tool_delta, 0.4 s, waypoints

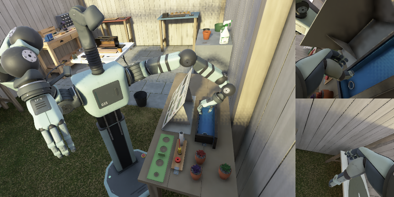R -244 297 271, 0 100 0, 54 0 -84, 81, tips 13 -10 103, 18 89 104, 3 90 105, -11 90 102. L 273 705 754, -2 100 3, 98 3 -18, 30, tips 12 -18 104, 18 -61 105, 4 -61 105, -11 -61 102. Base. Camera 1693, -7 60 80, 99 12 0

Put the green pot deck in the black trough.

R501501500t500500500 L363445463502498444501t500500500i500500500m500500500r500499500 B500500500
